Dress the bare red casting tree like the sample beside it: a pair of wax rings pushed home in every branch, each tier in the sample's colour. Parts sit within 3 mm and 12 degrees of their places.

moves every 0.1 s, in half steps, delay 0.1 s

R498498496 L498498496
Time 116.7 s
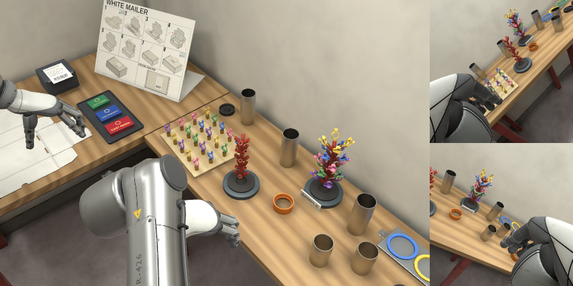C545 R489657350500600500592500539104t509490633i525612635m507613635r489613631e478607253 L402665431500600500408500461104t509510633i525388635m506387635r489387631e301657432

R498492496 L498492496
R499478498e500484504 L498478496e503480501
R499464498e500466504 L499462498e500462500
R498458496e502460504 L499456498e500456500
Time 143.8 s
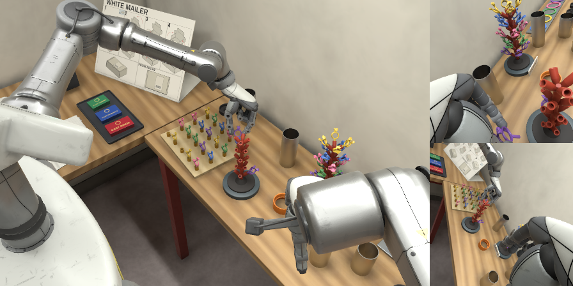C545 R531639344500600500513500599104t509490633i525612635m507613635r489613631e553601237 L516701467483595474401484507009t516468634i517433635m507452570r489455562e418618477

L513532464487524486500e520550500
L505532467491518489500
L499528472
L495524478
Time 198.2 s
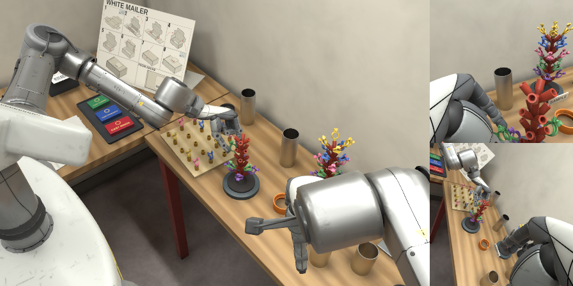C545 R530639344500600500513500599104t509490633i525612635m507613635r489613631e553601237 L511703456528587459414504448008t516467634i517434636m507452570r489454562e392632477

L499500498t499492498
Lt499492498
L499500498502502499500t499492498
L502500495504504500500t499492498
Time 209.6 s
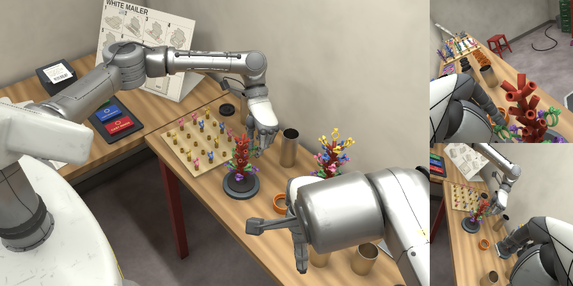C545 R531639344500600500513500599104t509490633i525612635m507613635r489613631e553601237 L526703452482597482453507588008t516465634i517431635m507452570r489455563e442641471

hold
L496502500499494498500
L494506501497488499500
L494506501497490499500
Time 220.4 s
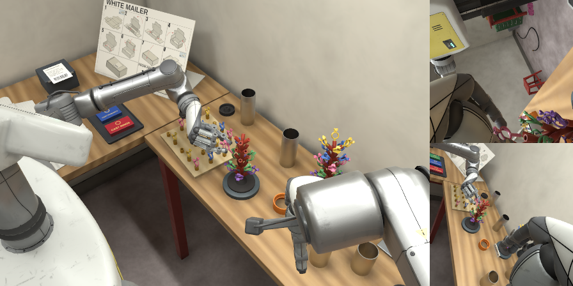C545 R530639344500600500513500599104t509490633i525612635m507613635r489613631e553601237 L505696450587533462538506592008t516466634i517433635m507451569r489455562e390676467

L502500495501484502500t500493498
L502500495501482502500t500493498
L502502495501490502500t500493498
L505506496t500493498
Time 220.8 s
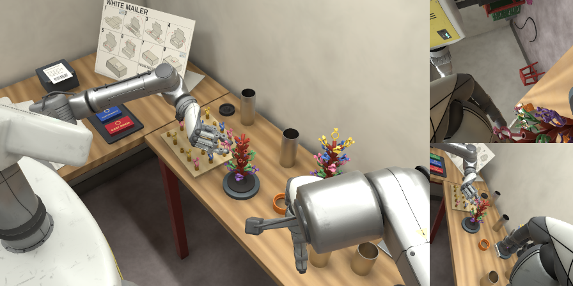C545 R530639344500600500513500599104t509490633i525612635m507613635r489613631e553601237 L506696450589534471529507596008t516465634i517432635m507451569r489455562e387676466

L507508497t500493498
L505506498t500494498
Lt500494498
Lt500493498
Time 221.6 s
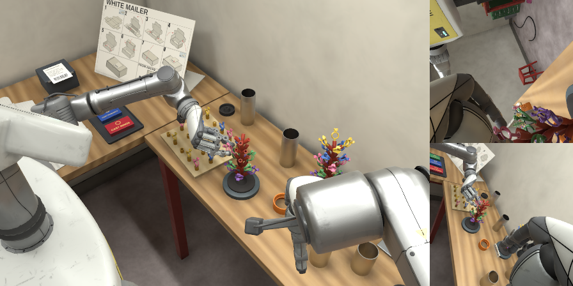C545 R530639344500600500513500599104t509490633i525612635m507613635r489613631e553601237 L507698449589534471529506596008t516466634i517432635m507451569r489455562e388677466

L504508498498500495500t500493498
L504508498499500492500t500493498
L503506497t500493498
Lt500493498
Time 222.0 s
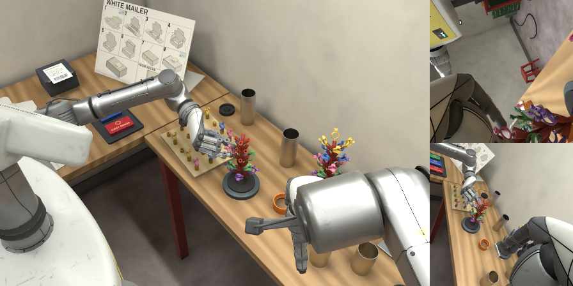C545 R530639344500600500513500599104t509490633i525612635m507613635r489613631e553601237 L508700449591530470529507595008t516465634i517432635m507451569r489455562e389680464

Lt500493498i501506499
Lt500494498
Lt500494498
Lt500497499i500504499
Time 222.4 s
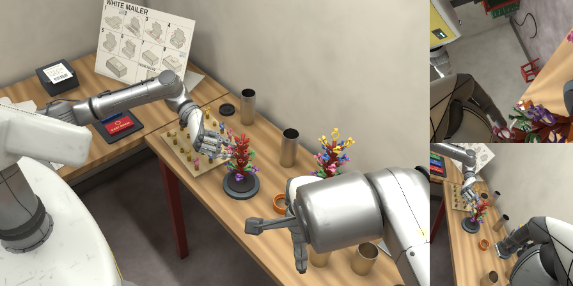C545 R530639344500600500513500599104t509490633i525612635m507613635r489613631e553601237 L508700449591530470529506595007t516465634i517432635m507451569r489455562e389681464

Lt500500501i500500499
Lt500501500i500499500
hold
Lt500501499i500499500
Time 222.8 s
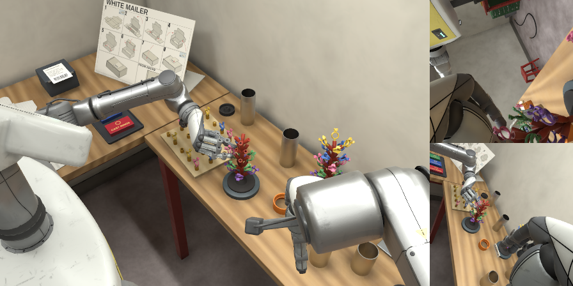C545 R530639344500600500513500599104t509490633i525612635m507613635r489613631e553602237 L508700449591530470529506595010t516467634i517431635m507451569r489455562e389681464

Lt500501500i500499500
Lt500502500i500498500
Li500499500m500500501r500500501
L494492501t500502500m500500502r500501505e497490503
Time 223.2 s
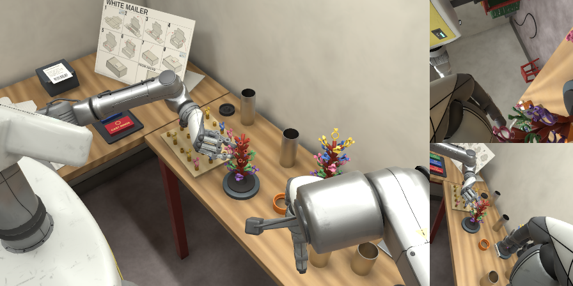C545 R530639344500600500513500599104t509490633i525612635m507613635r489613631e553602237 L508700449591530470529506595012t515468634i517429635m507451569r489455562e389681464

L484480503m500501508r500501506
L475470507499496503500r500501506
L469464509500492509500m499499504r500501504
L474466520501482517500m499500502
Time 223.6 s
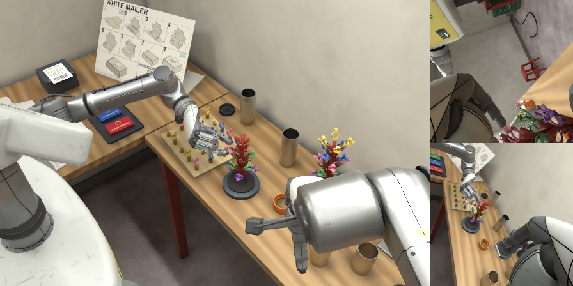C545 R530639344500600500513500599104t509490633i525612635m507613635r489613631e553601237 L505696450591531472527507596013t515470634i517429635m507453577r490456569e385678465

L482476534501472528500i499500500m500500502r500500502
L491490545500464535500m500500502e472432521
L498500555500460535500m500500502e483432521
L503508562501460532500e493438518
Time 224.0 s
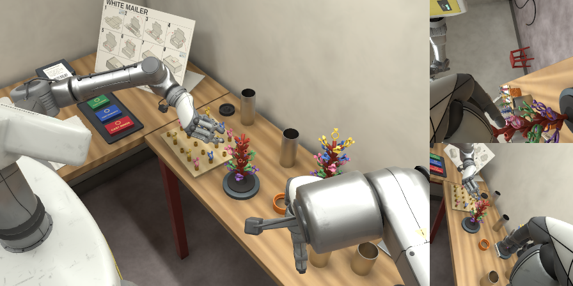C545 R530639344500600500513500599104t509490633i525612635m507613635r489613631e553601237 L502693459586551492503510599013t515470634i516429635m507452579r489456571e378666468

L507516565500460530500
L512524567500460530500
L517534569501462528500
L523542567502464525500
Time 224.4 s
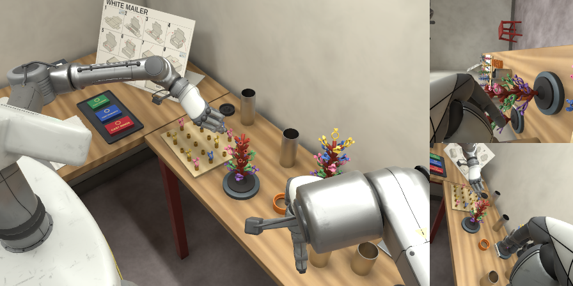C545 R530639344500600500513500599104t509490633i525612635m507613635r489613631e553601237 L503698475571569515472507596013t515470634i516429635m507453580r489456572e378655472

L525546561501466523500
L523548553503472521500
L520548541503478516500
L514542527502486510500
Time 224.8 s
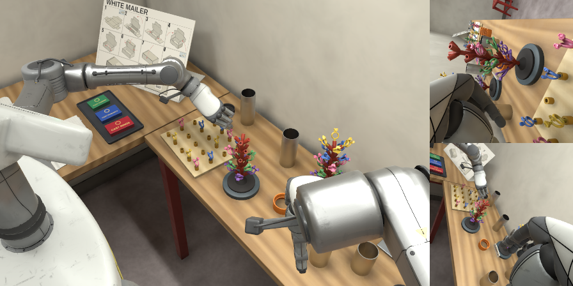C545 R530639344500600500513500599104t509490633i525612635m507613635r489613631e553601237 L508709488554579529451501587013t515470634i516429635m507453580r489456572e386654474

L507534512502492505500
L501522502
L500508500e507500501
L499500498
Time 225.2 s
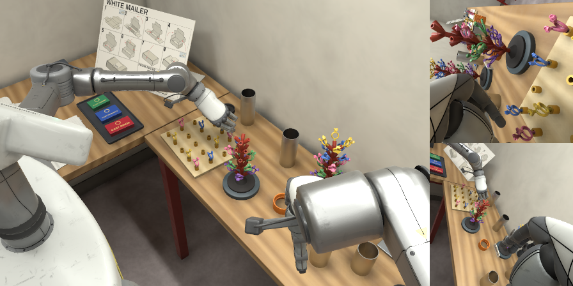C545 R530639344500600500513500599104t509490633i525612635m507613635r489613631e553601237 L509716491549581533447498584013t515470634i516429635m507453580r489456572e391657474

hold
hold
L499522498
L499542498
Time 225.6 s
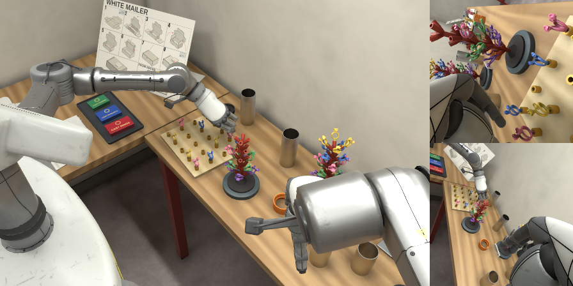C545 R530639344500600500513500599104t509490633i525612635m507613635r489613631e553601237 L509716491549581533447498584013t515470634i516429635m507453580r489456572e391656474

L499544498
L499532498
L499516498
hold
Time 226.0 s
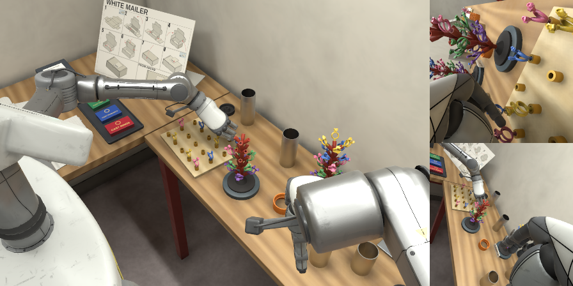C545 R530639344500600500513500599104t509490633i525612635m507613635r489613631e553601237 L509725491549581533447498585013t515470634i516429635m507453580r489456572e392661473

hold
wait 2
Lt500498500i500503500
Lt500497500i500505500
Lt500497500
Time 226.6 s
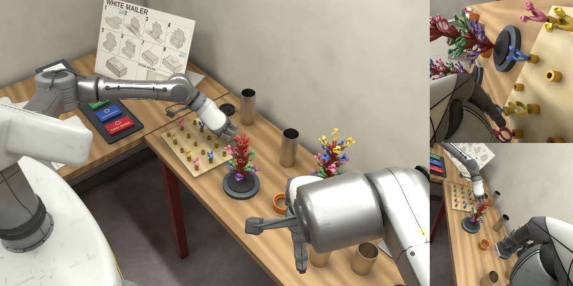C545 R530639344500600500513500599104t509490633i525612635m507613635r489613631e553601237 L509725491549581533447498584011t515469634i516430635m507453580r489456572e392661473

Lt501497500i501505500
Lt500499500i501503499
Lt500495499i501507498m500500498r500500497
L497490499t500494498m500500496
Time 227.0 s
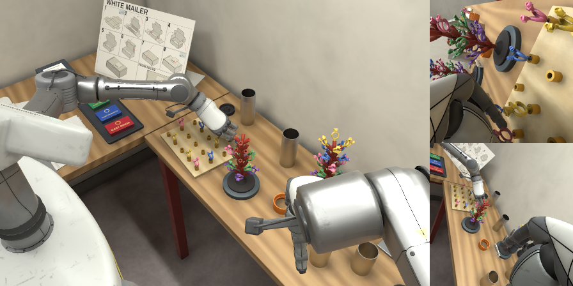C545 R530639344500600500513500599104t509490633i525612635m507613635r489613631e553601237 L509725491549581533447498585009t516468634i517433635m507452580r489456571e392661473

L497472499t501493498i501507498r500500497
L499454498t501493498m500500497r500500497
L498440496504496500500m500500497r500500497
L498440495512490501500t500494499m500500497r500500497
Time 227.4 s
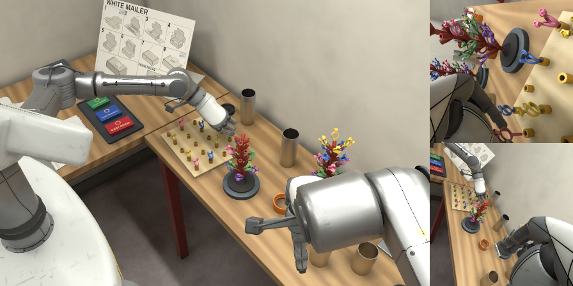C545 R530639344500600500513500599104t509490633i525612635m507613635r489613631e553601237 L509718491549581534446498584008t516467634i517434635m507452575r490456567e391659474

L498448490518486501500m500500497r500500497
L499456487520484500500
L499462487517484499500t501493498m500500497r500499498
L498464486517484499500
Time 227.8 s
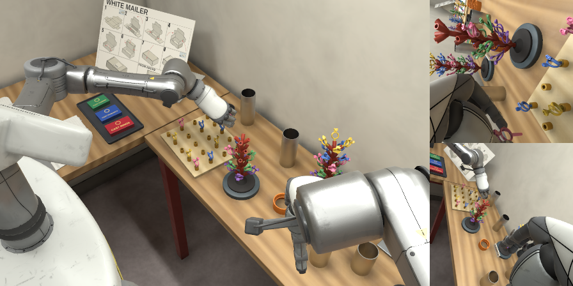C545 R530639344500600500513500599104t509490633i525612635m507613635r489613631e553601237 L509707490544576548438487577008t516467634i517434635m507452572r490456564e388652475

L497464484520482500500
L497458479525480502500r499499499
L497448473529476502500
L498442466533472501500
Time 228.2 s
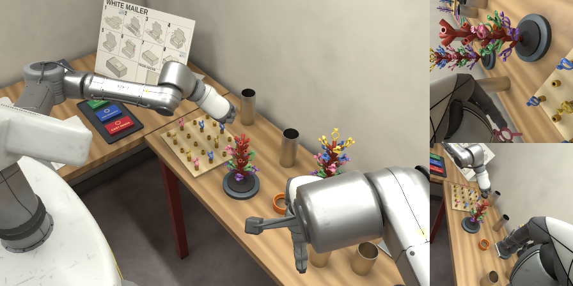C545 R530639344500600500513500599104t509490633i525612635m507613635r489613631e553601237 L508699487535567565428475565008t516467634i517434635m507452570r489455562e387655474

L498438461532468499500
L498438455531468497500
L497442449530470498500
L497444438527472497500
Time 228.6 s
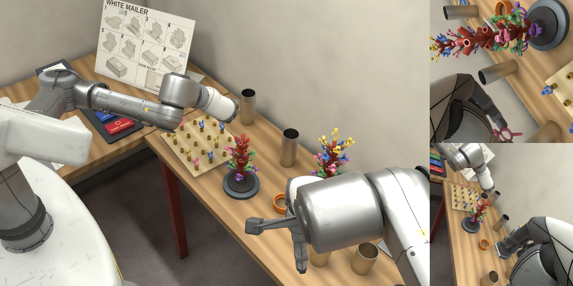C545 R530639344500600500513500599104t509490633i525612635m507613635r489613631e553601237 L507685479519550585416464540008t516467634i517434635m507452570r489454562e395661473

L498448426525474493500
L499456413523478488500
L502470399518482481500
L504488389511488475500e591552463
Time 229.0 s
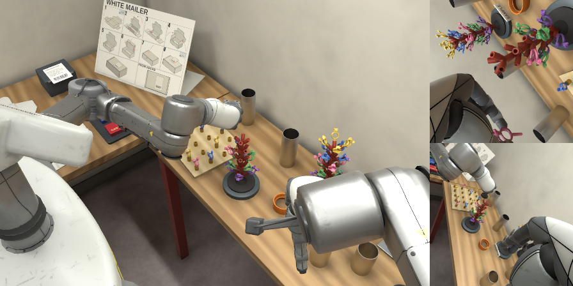C545 R531639344500600500513500599104t509490633i525612635m507613635r489613631e553601237 L506674463506534594408466518008t516467634i517434635m507452570r489454562e412667471

L507508390508496473500e573556457
L508528398504504470500e549562452
L509546406502508471500e527566453
L511558421501508473500e510560458
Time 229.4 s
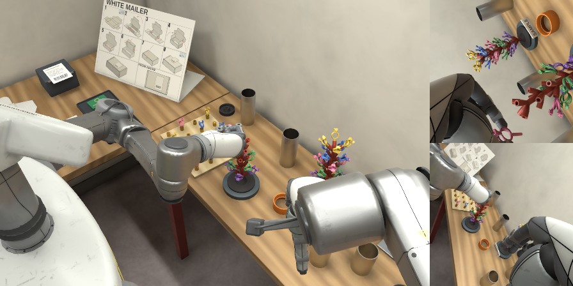C545 R531639343500600500513500599104t509490633i525612635m507613635r489613631e553601237 L508677441512528595402487516008t516467634i517434635m507452570r489454562e427680462

L513564440500510476500
L512564468499508483500
L510556502500504491500
L507544521
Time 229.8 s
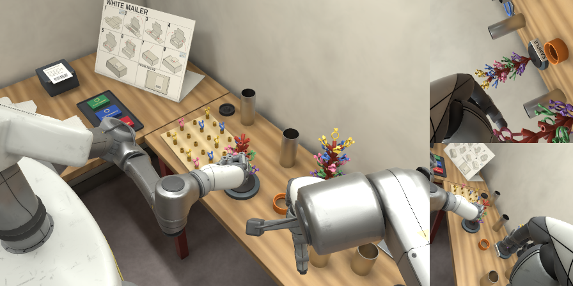C545 R531639343500600500513500599104t509490633i525612635m507613635r489613631e553601237 L512690430521526594402503521008t516467634i517434635m507452570r489454562e427691455

L505532526500502500500
L502520519
hold
hold
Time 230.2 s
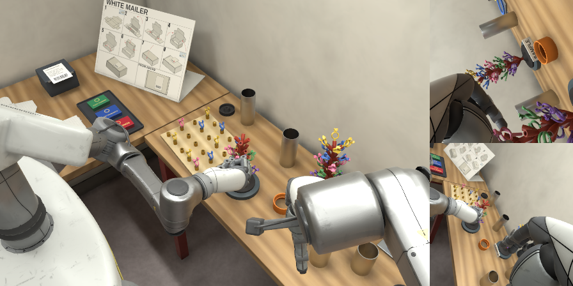C545 R531639344500600500513500599104t509490633i525612635m507613635r489613631e553601237 L513696435522525594402503522008t516467634i517434635m507452570r489454562e421692456

L498498501
hold
L498498501500502500500e500490509
L499500503502506499500
L500502504502508499500t502493499i500506499
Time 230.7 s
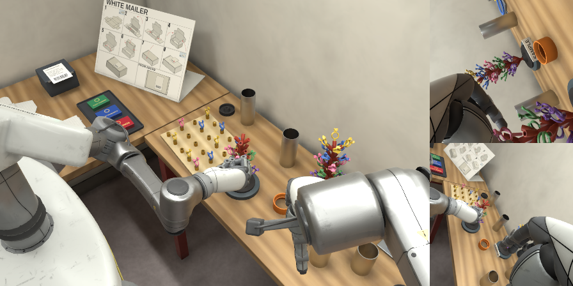C545 R531639343500600500513500599104t509490633i525612635m507613635r489613631e553601237 L513696435523525594403503523008t516467634i517434635m507452570r489454562e421691456

L500504504
L500504504
L499506507
L498506505
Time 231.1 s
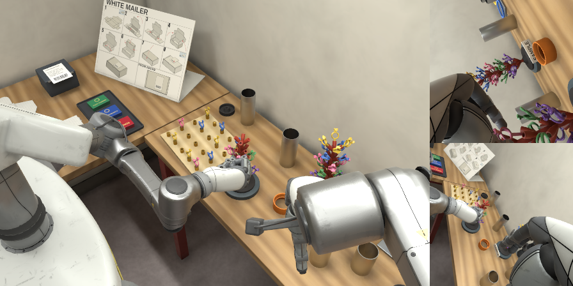C545 R531639344500600500513500599104t509490633i525612635m507613635r489613631e553601237 L514697436526524593403503526007t516466634i516433636m507452570r489454562e419689458

hold
L499502503
hold
hold
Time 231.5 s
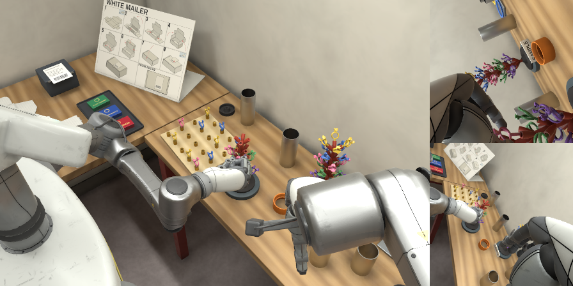C545 R531639343500600500513500599104t509490633i525612635m507613635r489613631e553601237 L514698436526524594403503526007t516466634i516433636m507452570r489454562e418689458

L497496499
L497494497
L496492495
L495490493
